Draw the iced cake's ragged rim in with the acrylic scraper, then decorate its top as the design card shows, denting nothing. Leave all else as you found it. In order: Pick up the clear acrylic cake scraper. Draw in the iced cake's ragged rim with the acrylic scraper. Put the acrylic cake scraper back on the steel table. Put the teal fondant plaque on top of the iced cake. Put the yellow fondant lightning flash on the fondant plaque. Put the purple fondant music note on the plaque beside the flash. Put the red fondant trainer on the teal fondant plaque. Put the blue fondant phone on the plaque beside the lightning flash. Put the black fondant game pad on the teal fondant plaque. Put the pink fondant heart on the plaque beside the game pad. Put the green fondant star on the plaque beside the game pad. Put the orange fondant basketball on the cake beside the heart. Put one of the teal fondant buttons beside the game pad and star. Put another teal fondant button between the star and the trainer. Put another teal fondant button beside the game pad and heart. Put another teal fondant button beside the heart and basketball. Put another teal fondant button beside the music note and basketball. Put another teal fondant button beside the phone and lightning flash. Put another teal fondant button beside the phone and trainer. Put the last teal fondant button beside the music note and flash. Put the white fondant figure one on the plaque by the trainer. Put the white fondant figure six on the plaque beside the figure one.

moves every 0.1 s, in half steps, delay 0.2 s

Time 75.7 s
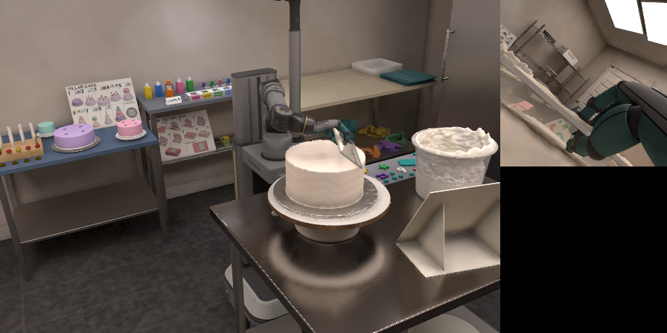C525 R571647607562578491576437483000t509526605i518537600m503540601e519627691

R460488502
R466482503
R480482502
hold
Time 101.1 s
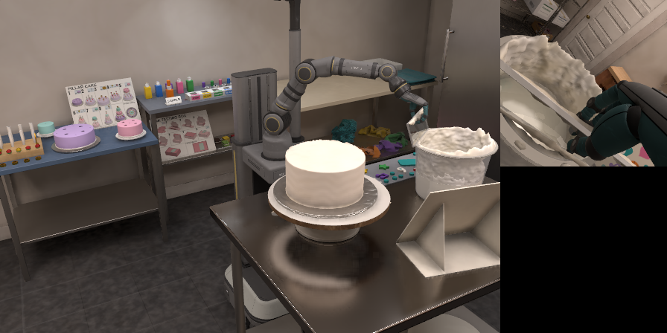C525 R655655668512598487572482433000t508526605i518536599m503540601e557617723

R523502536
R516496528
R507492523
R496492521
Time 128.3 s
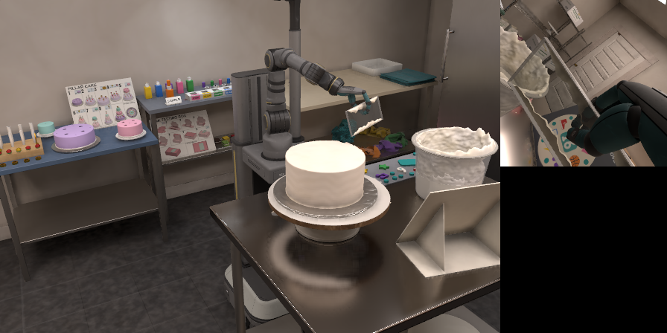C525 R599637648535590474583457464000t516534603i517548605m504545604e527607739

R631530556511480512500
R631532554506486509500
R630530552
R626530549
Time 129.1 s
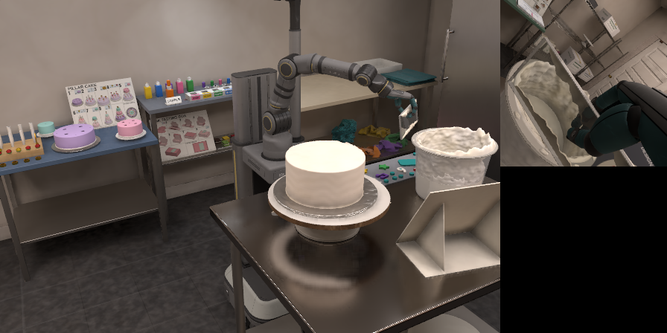C525 R645648667529595487592469474000t516534603i517548605m504545604e540611721

R538508509
hold
hold
hold
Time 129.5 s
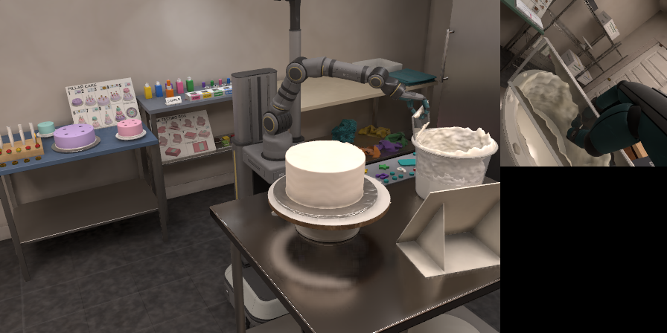C525 R656651670530594485591467475000t516534603i517548605m504545604e548614718

hold
hold
R495496497
hold
R495496497
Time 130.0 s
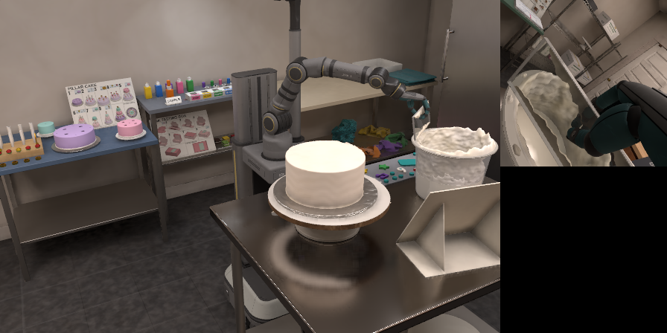C525 R656651670530594485591467475000t516534603i517548605m504545604e548614718

hold
hold
R498510498
R498522498498500500500
R498528500
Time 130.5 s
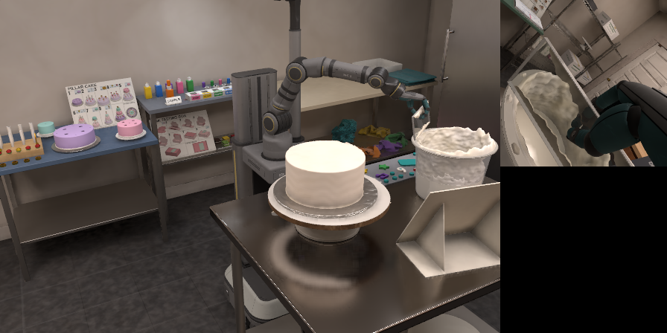C525 R655651670530594485591467475000t516534603i517548605m504545604e548614718

R501522504
R504514507
R506510511
R509506517
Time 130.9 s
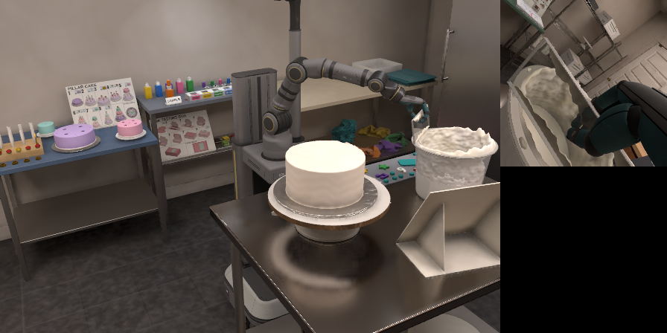C525 R656655670530594484591467475000t516534603i517548605m504545604e548614718

R510502518
R498500500
R485500476
R471500455
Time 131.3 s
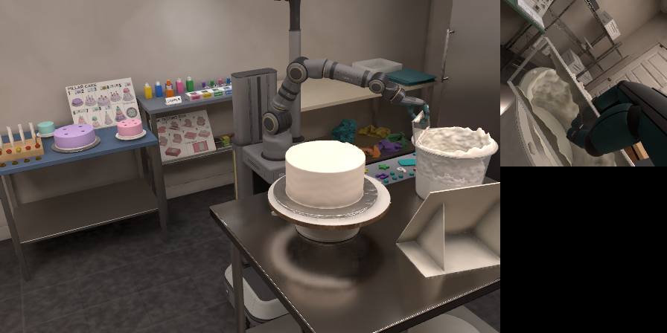C525 R657656673530594484591467475000t516534603i517548605m504545604e549614719

R468500449
R472496461
R477492476
R475492489
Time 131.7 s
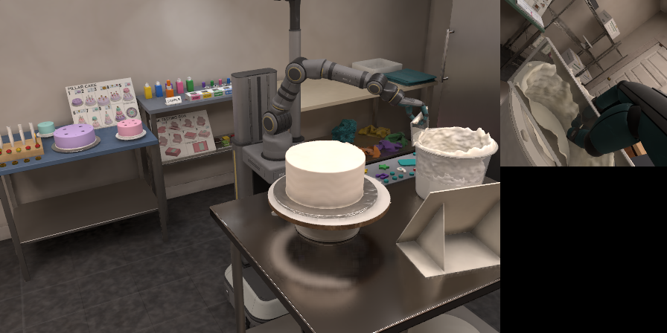C525 R654656667530594484591467475000t516535603i517548605m504545604e547614717

R473496495
R479502498
R493506504
R510504518
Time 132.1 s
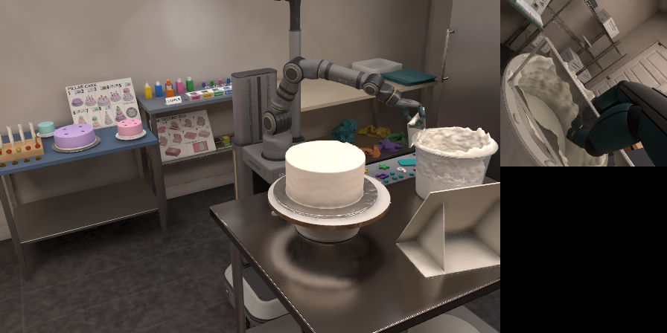C525 R649656664530594484591467475000t516535603i517548605m504545604e544613717

R521502537
R530500551
R533500555
R533500553
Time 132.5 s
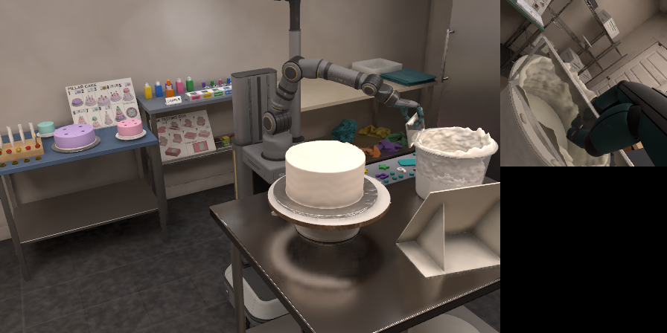C525 R650656667530594484591467475000t516534603i517548605m504545604e544613718

R532498547
R523490536
R514480522
R504462509
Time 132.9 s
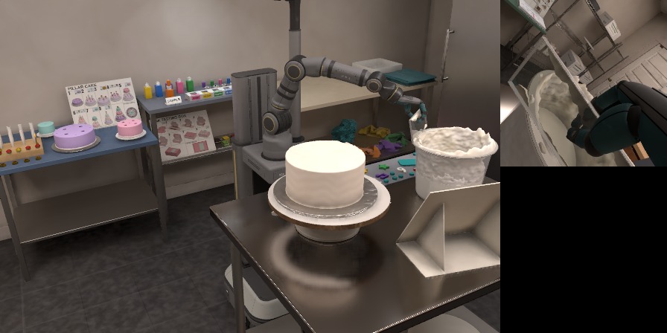C525 R656656677530594484591467475000t516534603i517548605m504545604e547613721

R498454500
R497462496
hold
hold
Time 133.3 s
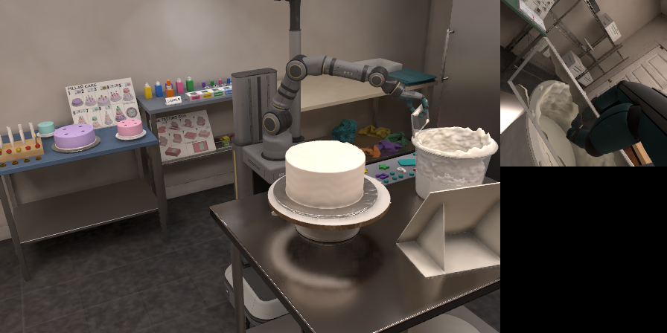C525 R658652680530594484591467475000t516534603i517548605m504545604e548613722

R498498498
hold
R496498493
R488504462
R481512432
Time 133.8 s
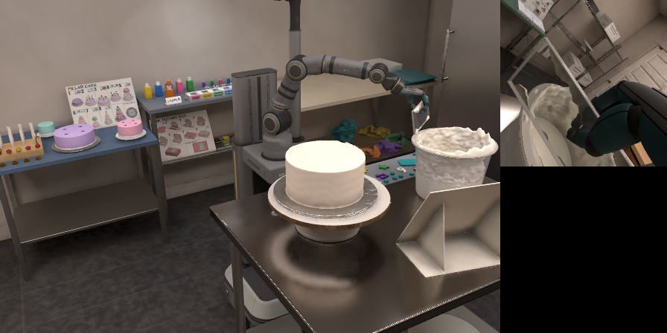C525 R658649679530594484591467475000t516534603i517548605m504545604e548613722

R479522435500502500500
R487528464
R494528491
R495522495
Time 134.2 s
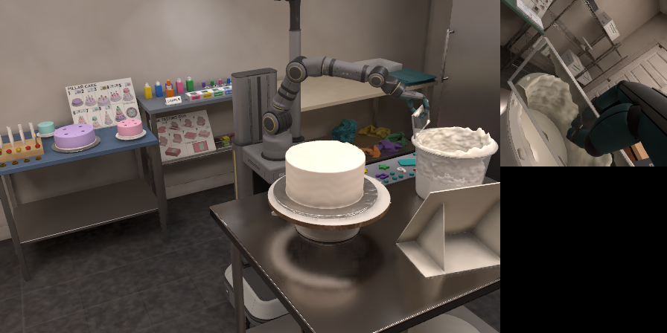C525 R656651671530594484591467475000t516534603i517548605m504545604e548614719

R494516491
R491512485
R488506478
R483502475
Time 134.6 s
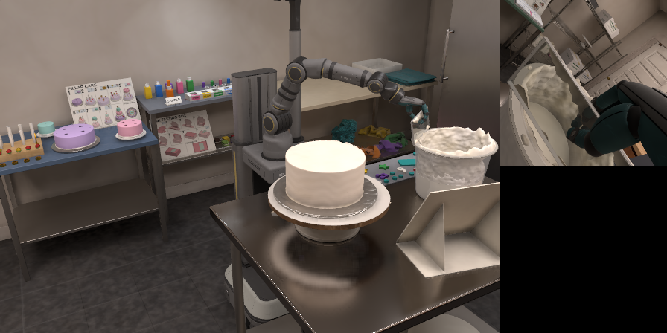C525 R655656669530594484591467475000t516534603i517548605m504545604e548614718

R497502494
R514502522
R532502547
R535502554
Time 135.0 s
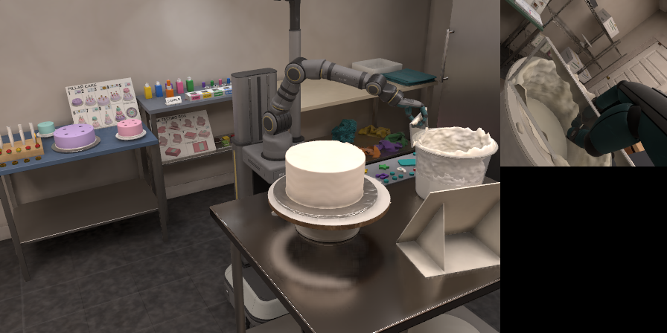C525 R653656666530594484591467474000t516535603i517548605m504545604e547614717

R525498544
R512492532
R498494523
R490496522
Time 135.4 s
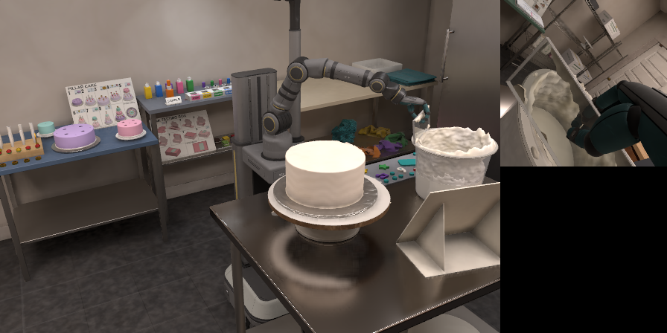C525 R658656674530594484591467475000t516535603i517548605m504545604e549614720

R487502515
R488504502
R484504481
R474504460
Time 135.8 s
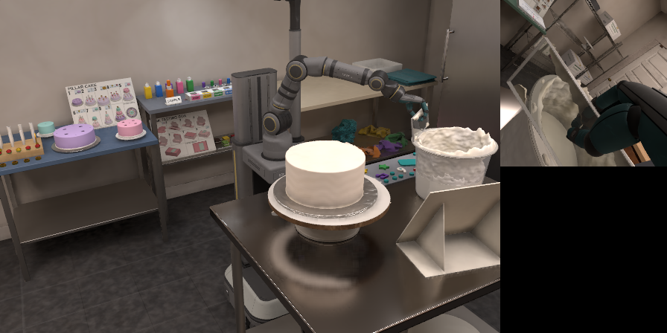C525 R658656678530594484591467475000t516535603i517548605m504545604e548613722

R465502446
R462502442
R465502444
R467500447
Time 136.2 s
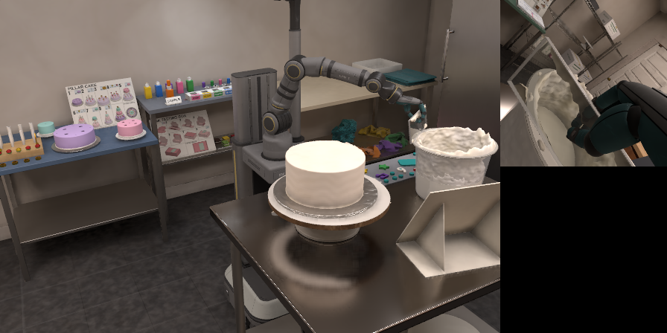C525 R654657674530594484591467475000t516535603i517548605m504545604e546613721

R476492460
R482480471
R493464487
R497452496
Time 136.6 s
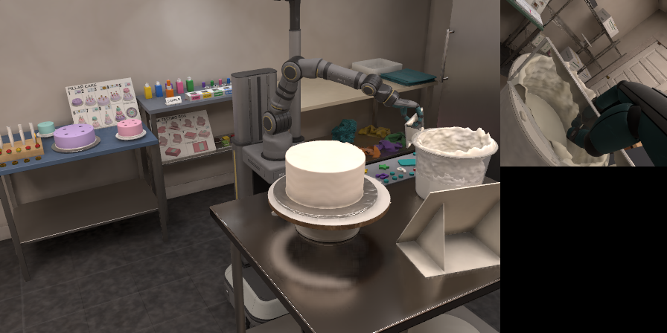C525 R648656665530594484591467475000t516535603i517548605m504545604e544613718

R500462502
hold
hold
hold
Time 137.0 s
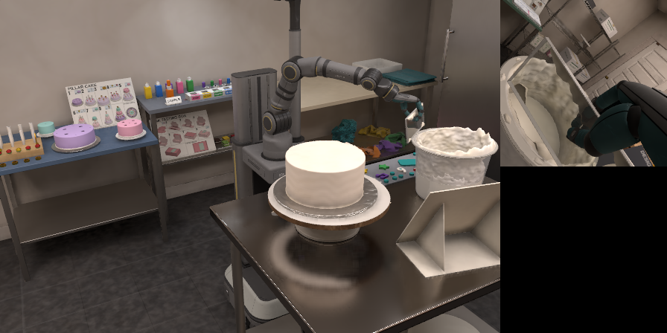C525 R648650664530594484591467475000t516535603i517548605m504545604e544613718

R489488478509508513500
R479476455517518525500
R454466432524534530500
R430464422521546526500
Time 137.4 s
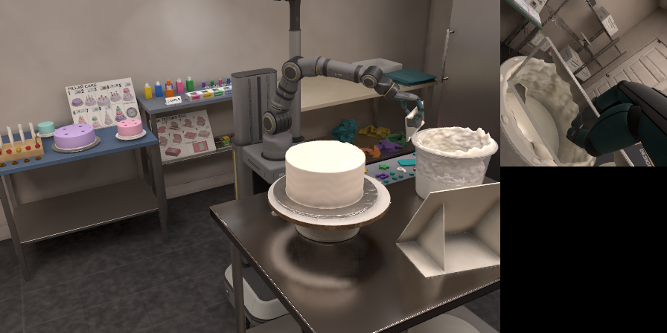C525 R647648662526596486591471472000t516535603i517548605m504545604e544613718

R397462420516556517500
R374462427510562510500
R352468439500566502500
R341474456493568497500
